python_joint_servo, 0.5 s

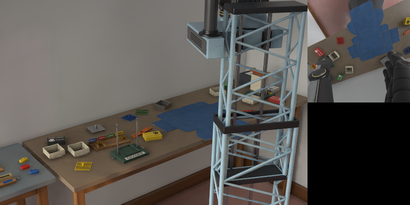R joints 11 41 2 120 -4 19 -96, 605 -95 407, 0 0 -100, 0 100 0, 152, tips 0 -92 176, 30 90 178, 0 90 178, -30 90 178. Torso joints 879. Base. Camera -1723 753 1078, 91 -18 -38, -19 -98 0
arm.servo_j([0.198, 0.721, 0.031, 2.089, -0.068, 0.333, -1.681])
arm.gripper.move(0.152)
arm.move_thumb(0.000, -0.092, 0.176)
arm.move_index(0.030, 0.090, 0.178)
arm.move_middle(0.000, 0.090, 0.178)
arm.move_ring(-0.030, 0.090, 0.178)
torso.move(0.879)
base.move(0.000, 0.000, 0.000)

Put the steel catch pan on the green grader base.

arm.servo_j([0.203, 0.721, 0.034, 2.089, -0.068, 0.332, -1.684])
base.move(0.000, 0.000, 0.022)
